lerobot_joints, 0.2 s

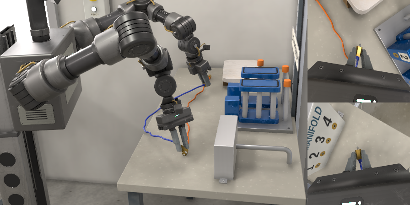R joints 120 14 -131 114 -67 3 62, 524 -231 69, 22 -29 -93, -86 -50 -4, 17. L joints 110 31 -122 88 -67 -6 -3, 655 336 72, 35 19 -92, 51 -86 2, 17. Torso joints 641. Base. Camera 493 -1485 771, -4 92 -40, 100 2 -6
{"right_j1.pos": 120.1, "right_j2.pos": 13.7, "right_j3.pos": -131.4, "right_j4.pos": 113.7, "right_j5.pos": -66.7, "right_j6.pos": 2.7, "right_j7.pos": 62.0, "right_grip.pos": 15, "left_j1.pos": 110.2, "left_j2.pos": 31.1, "left_j3.pos": -122.3, "left_j4.pos": 88.3, "left_j5.pos": -66.5, "left_j6.pos": -5.5, "left_j7.pos": -2.9, "left_grip.pos": 15, "t1.pos": 640.7, "forward.pos": 0.0, "left.pos": 0.0, "turn_left.pos": 0.0}

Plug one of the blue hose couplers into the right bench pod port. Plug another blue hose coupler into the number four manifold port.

{"right_j1.pos": 119.3, "right_j2.pos": 19.5, "right_j3.pos": -130.0, "right_j4.pos": 114.8, "right_j5.pos": -66.5, "right_j6.pos": -4.0, "right_j7.pos": 45.7, "right_grip.pos": 0, "left_j1.pos": 109.9, "left_j2.pos": 26.8, "left_j3.pos": -120.7, "left_j4.pos": 90.9, "left_j5.pos": -64.4, "left_j6.pos": -6.0, "left_j7.pos": -5.5, "left_grip.pos": 0, "t1.pos": 640.9, "forward.pos": 0.2, "left.pos": 0.0, "turn_left.pos": 0.0}
